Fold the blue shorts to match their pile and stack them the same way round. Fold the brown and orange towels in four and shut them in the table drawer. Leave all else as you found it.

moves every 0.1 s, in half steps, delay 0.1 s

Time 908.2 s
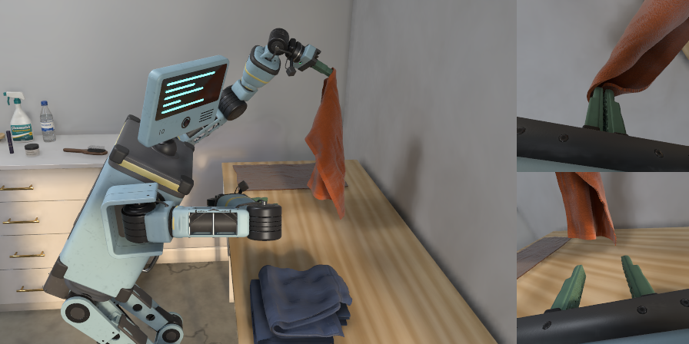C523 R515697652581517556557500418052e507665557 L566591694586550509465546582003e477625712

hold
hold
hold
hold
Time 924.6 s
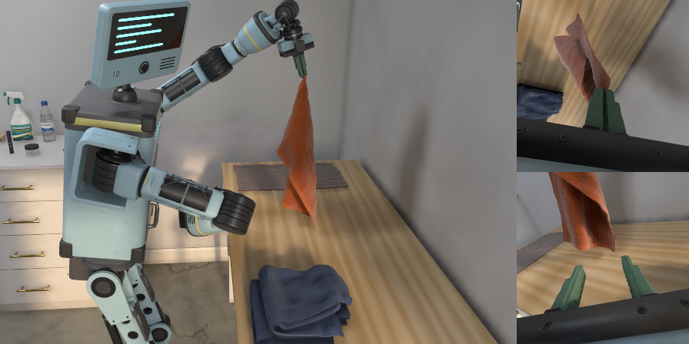C523 R494697639581517556557500418052e487655549 L541591685530595503590471532003e465586697

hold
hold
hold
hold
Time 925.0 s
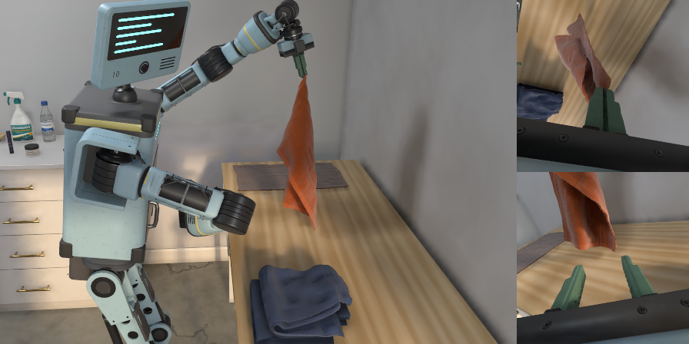C523 R494697639581517556557500418052e487655549 L541591685530595503590471532003e465586697

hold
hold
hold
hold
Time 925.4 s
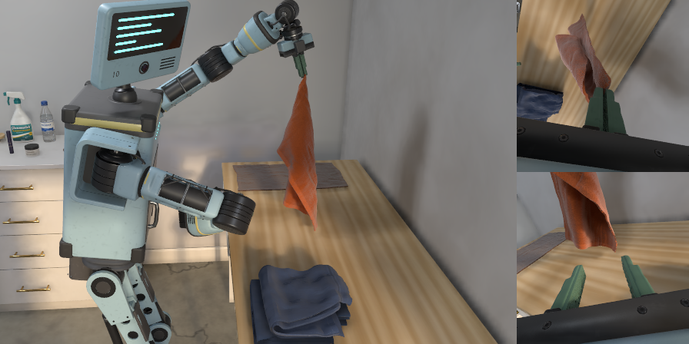C523 R494697639581517556557500418052e487655549 L541591685530595503590471532003e465586697

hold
R501498496493504509500 L502508500500500498500
R501496494487508518500 L504516499501500496500
R503496492486508522500 L506520501501500496500
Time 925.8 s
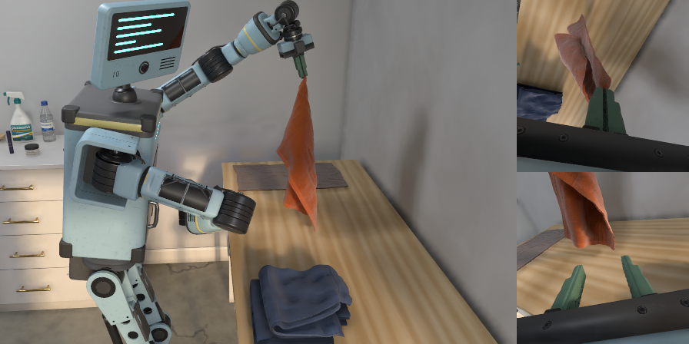C523 R494696638581525553554500416052e487653549 L541593685531595503590469532003e465588700

R501496492486508522500e508478501 L504520499501500496500
R501496492486510522500e507476505 L504520499501500496500e500514528
R501496494486510522500e505480505 L507522497501500496500e498510524
R501496496488508522500 L513522494499500494500
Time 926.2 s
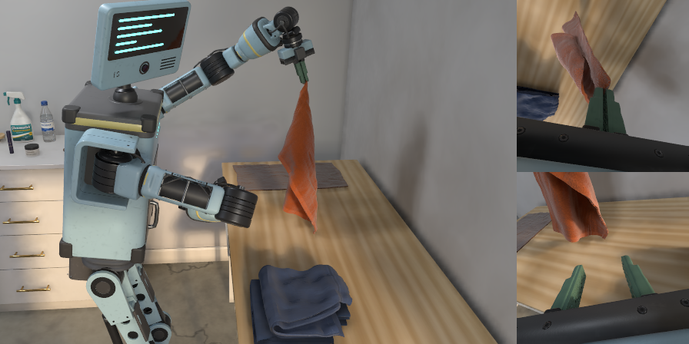C523 R494695637579543544549500413052e489649549 L543597685534594504588466532003e466591705

R498502498491506521500 L524528490499500492500
R500500500491506519500 L528526490502500490500
R502500500491506519500 L526524488502502488500
R500500500491504519500e505482507 L526524490502500488500
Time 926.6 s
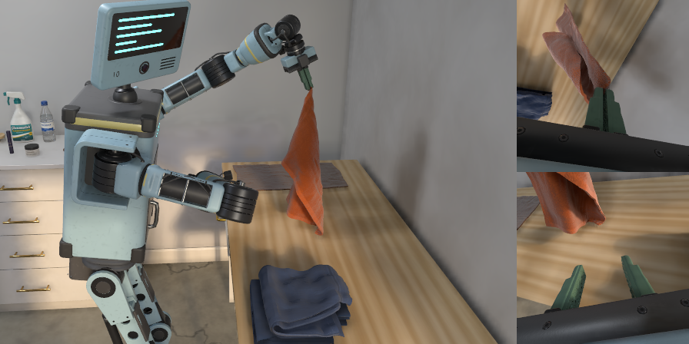C523 R494695637573557537545500411052e489647550 L548603682541591504586460532003e467595707

R500500500491506519500 L526524490502500488500
R500500500491506519500 L526524488500500488500
R502498500491506519500 L526524488500500488500
R502498500491506519500 L526524490502500490500
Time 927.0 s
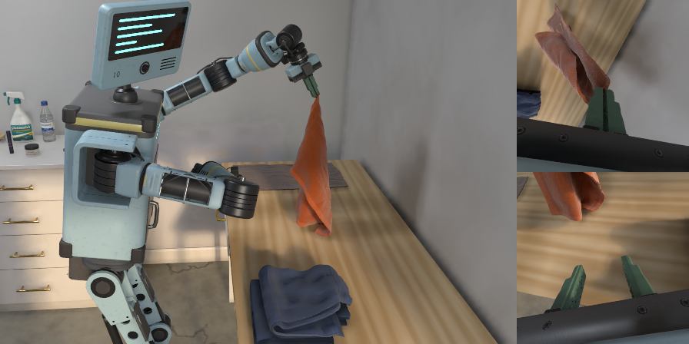C523 R494695637565570530541500409052e490644551 L554608680548587505582453532003e469599709

R500500500491504519500 L526526490502500490500
R500502502491504517500 L526528488502502488500
R500502502494504515500 L526534488500500486500
R499500504496504515500e501490506 L524536488500500486500
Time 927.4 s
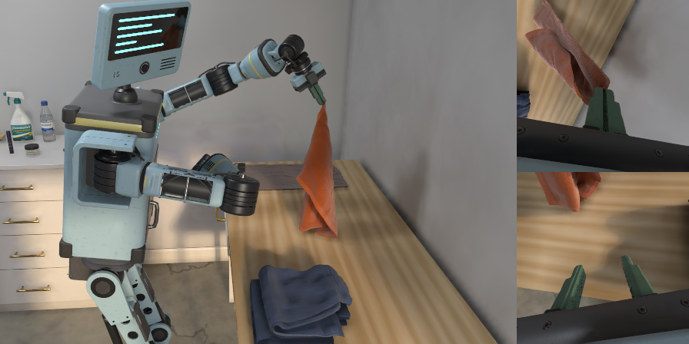C523 R494695637557579523538500408052e491642553 L559615677555583506578446531003e470604710

R499500504496504515500 L524536488502500486500
R499500504494504513500 L524534488502500486500
R500502502494504513500 L524538488500500486500
R500500502496504514500 L524536488500500486500
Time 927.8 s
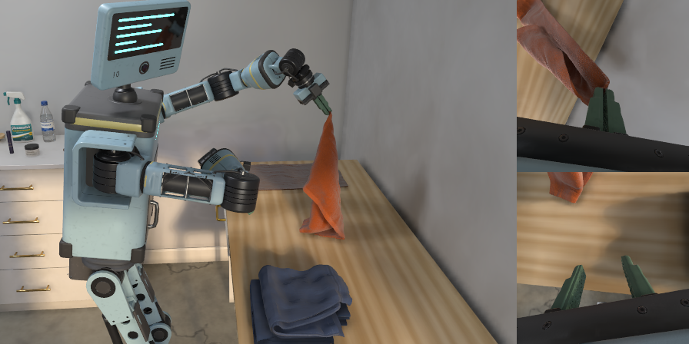C523 R494696638548586518536500407052e491641554 L565623675564577507572438530003e471609712

R500498502496504515500 L524536488502500486500
R500500502494504515500 L524534488502500486500
R499500504494504513500 L524536488500502486500
R499500504496504514500 L524534490500502488500
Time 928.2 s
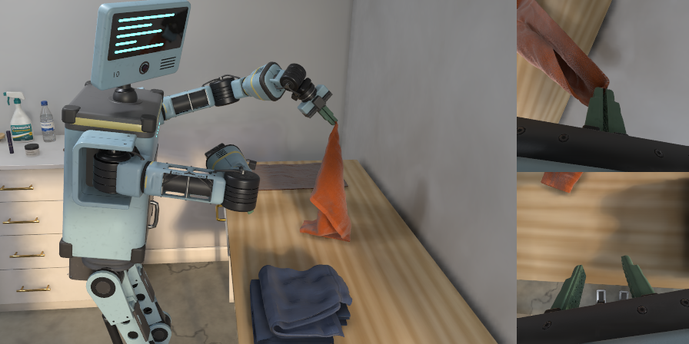C523 R494695638539591513533500406052e491641556 L570630672571570507565430529003e472615712

R499500504496504514500 L524536490502500488500
R500500502496504514500 L523536485502500486500
R500502502496504514500 L522534487502500486500
R500500502496502510500 L513520492
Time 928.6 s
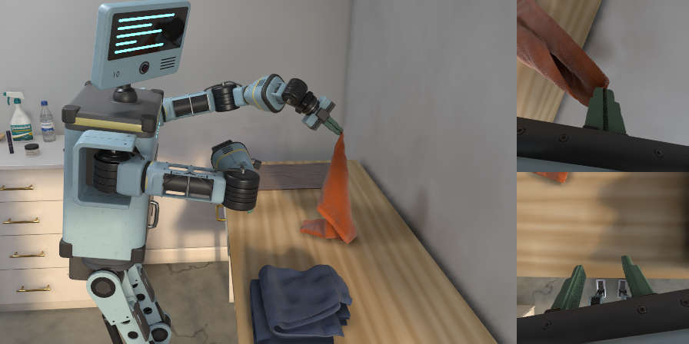C523 R494695639530595510530500405052e491641558 L575638669577563508559424528003e473620711

hold
hold
hold
hold
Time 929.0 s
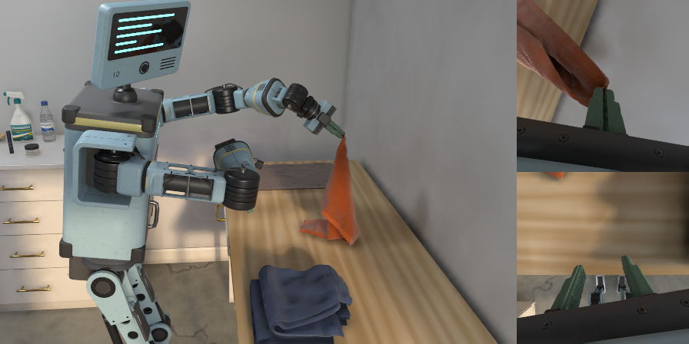C523 R494695639528595509530500405052e491641558 L576639669578562508558424528003e473620711

hold
L500500500
L498500498 B501501500
L497500495 B502502500
